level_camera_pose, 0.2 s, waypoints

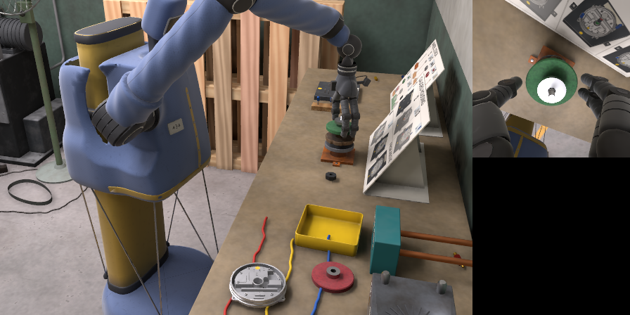R 353 693 1548, 0 100 0, 15 0 -99, 110, tips 0 -67 176, 15 65 178, -15 65 178. Base. Camera 820, 0 47 88, 100 1 0
R588673637500600500515500401110t500500500i500500500m500500500 B500500500

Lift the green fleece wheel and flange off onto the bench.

R588673637500600500515500401108t500503500i500499500m500498500
